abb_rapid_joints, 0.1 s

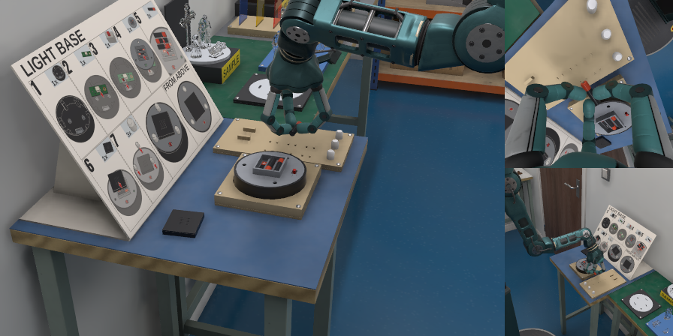R joints 25 8 87 -35 -74 -119, 403 -217 881, 0 -1 -100, -13 99 -1, 12, tips 0 -13 136, 13 8 136, -12 7 136. Torso joints 821. Base. Camera 485 824 1424, -1 -86 -51, -100 1 0
MoveAbsJ [24.8,8.1,87.1,-34.8,-73.9,-119.0], vmax, fine, tool0;
g_MoveTo 11.6;
Set_thumb [0.0,-13.5,135.8];
Set_index [13.2,7.6,136.4];
Set_middle [-11.7,6.7,135.8];
Set_torso [821.1];
Set_base [0.0,0.0,0.0];

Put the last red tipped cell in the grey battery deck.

MoveAbsJ [16.2,11.3,83.8,-38.1,-82.0,-107.8], vmax, fine, tool0;
g_MoveTo 0.0;
Set_thumb [0.0,-11.7,133.9];
Set_index [8.2,4.6,134.0];
Set_middle [-8.2,5.0,133.1];
Set_base [-0.1,0.0,0.0];
